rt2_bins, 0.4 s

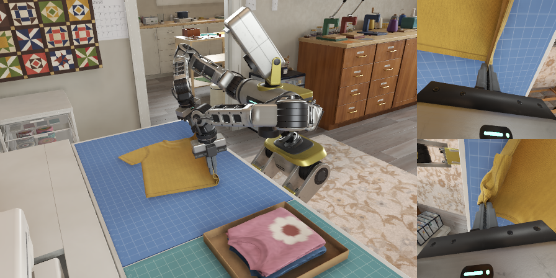R 290 -199 847, -27 -8 -96, 91 30 -29, 4. L 392 140 828, -12 3 -99, -96 24 13, 3. Base. Camera 865 993 1395, -43 -80 -42, -87 49 -3

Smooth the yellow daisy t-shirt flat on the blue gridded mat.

0 143 127 122 125 141 123 255 135 125 122 134 157 129 255 128 128 128
